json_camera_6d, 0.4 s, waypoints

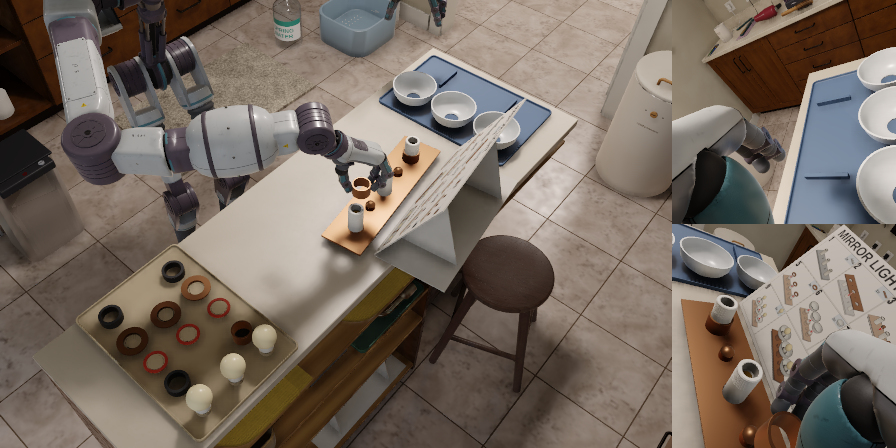R 60 -96 1540, -1 62 78, 97 -18 16, 38, tips 21 28 153, 34 85 155, 9 88 154. L 224 -596 1865, 0 63 77, -99 -10 9, 119, tips 22 14 152, 34 -130 153, 9 -130 155. Camera 1267, 0 -63 -78
{"right": {"position": [0.060, -0.096, 1.540], "rotation": [-0.240, -0.760, 0.604, 0.971, -0.183, 0.155], "gripper": 0.038, "thumb": [0.021, 0.028, 0.153], "index": [0.034, 0.085, 0.155], "middle": [0.009, 0.088, 0.154]}, "left": {"position": [0.224, -0.596, 1.865], "rotation": [-0.135, 0.766, -0.628, -0.991, -0.104, 0.086], "gripper": 0.119, "thumb": [0.022, 0.014, 0.152], "index": [0.034, -0.130, 0.153], "middle": [0.009, -0.130, 0.155]}}

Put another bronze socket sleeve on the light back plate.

{"right": {"position": [0.118, -0.151, 1.579], "rotation": [-0.240, -0.759, 0.606, 0.971, -0.185, 0.153], "gripper": 0.023, "thumb": [0.023, 0.040, 0.151], "index": [0.033, 0.079, 0.154], "middle": [0.009, 0.083, 0.153]}, "left": {"position": [0.224, -0.596, 1.866], "rotation": [-0.135, 0.765, -0.629, -0.991, -0.104, 0.087], "gripper": 0.119, "thumb": [0.022, 0.014, 0.152], "index": [0.033, -0.130, 0.153], "middle": [0.009, -0.130, 0.155]}}
